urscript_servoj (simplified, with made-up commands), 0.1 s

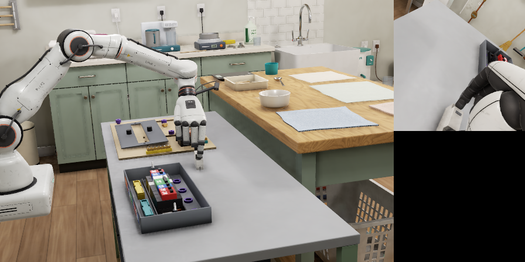R joints -16 41 74 -65 100 91, 692 44 59, -1 0 -100, -11 -99 0, 24, tips 22 35 176, 22 99 178, 9 62 104, -14 57 93, -30 56 84. Torso joints 405. Base. Camera 338 -1584 605, 20 94 -27, 97 -23 -5
servoj([-0.2787, 0.7175, 1.2849, -1.1331, 1.7450, 1.5895])
rq_move(211)
set_thumb([0.022, 0.035, 0.176])
set_index([0.022, 0.099, 0.178])
set_middle([0.009, 0.062, 0.104])
set_ring([-0.014, 0.057, 0.093])
set_little([-0.030, 0.056, 0.084])
set_torso([0.405])
set_base([0.000, 0.000, 0.0000])

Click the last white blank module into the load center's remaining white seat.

servoj([-0.2794, 0.7187, 1.2883, -1.1297, 1.7381, 1.5965])
rq_move(206)
set_thumb([0.021, 0.033, 0.176])
set_index([0.021, 0.100, 0.178])
set_middle([0.009, 0.062, 0.105])
set_ring([-0.014, 0.057, 0.094])
